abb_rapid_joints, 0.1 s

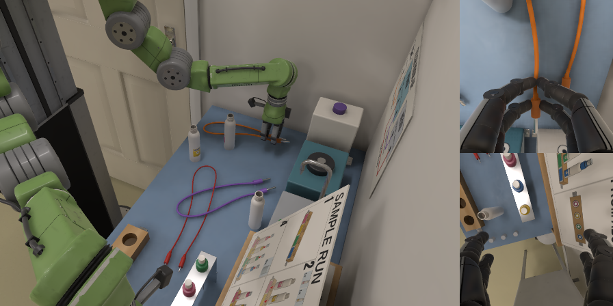R joints 27 13 61 43 116 156 100, 538 -416 277, 5 3 -100, 97 -22 4, 126, tips 18 -74 147, 18 74 147, -18 74 147, -18 -74 147. L joints 22 8 21 68 42 -121 -68, 495 359 51, 0 -1 -100, -3 100 -1, 0, tips 18 6 148, 18 -7 147, -18 -12 146, -18 11 146. Torso joints 806. Base. Camera 710 -512 867, -27 65 -71, 91 41 3
T_ROB_R: MoveAbsJ [27.1,13.5,61.3,42.8,116.5,155.9,100.2], vmax, fine, tool0;
T_ROB_R: g_MoveTo 126.1;
T_ROB_R: Set_thumb [18.4,-73.9,146.7];
T_ROB_R: Set_index [18.4,73.7,146.7];
T_ROB_R: Set_middle [-18.4,73.7,146.7];
T_ROB_R: Set_ring [-18.4,-73.7,146.7];
T_ROB_L: MoveAbsJ [21.6,8.0,21.4,68.4,42.2,-121.2,-68.1], vmax, fine, tool0;
T_ROB_L: g_MoveTo 0.0;
T_ROB_L: Set_thumb [18.5,6.3,147.6];
T_ROB_L: Set_index [18.4,-7.4,147.2];
T_ROB_L: Set_middle [-18.4,-12.2,146.2];
T_ROB_L: Set_ring [-18.4,11.2,146.1];
Set_torso [806.1];
Set_base [0.0,0.0,0.0];

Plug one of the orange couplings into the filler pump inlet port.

T_ROB_R: MoveAbsJ [27.1,13.6,61.2,42.8,116.5,155.8,100.2], vmax, fine, tool0;
T_ROB_R: Set_index [18.4,73.6,146.7];
T_ROB_R: Set_middle [-18.4,73.6,146.7];
T_ROB_R: Set_ring [-18.4,-73.6,146.7];
T_ROB_L: MoveAbsJ [18.3,17.5,19.6,58.3,42.5,-123.5,-64.6], vmax, fine, tool0;
T_ROB_L: Set_thumb [18.4,-29.6,122.1];
T_ROB_L: Set_index [18.4,38.4,109.1];
T_ROB_L: Set_middle [-18.4,32.9,113.5];
T_ROB_L: Set_ring [-18.4,-32.9,113.5];
Set_base [0.1,-0.1,0.0];
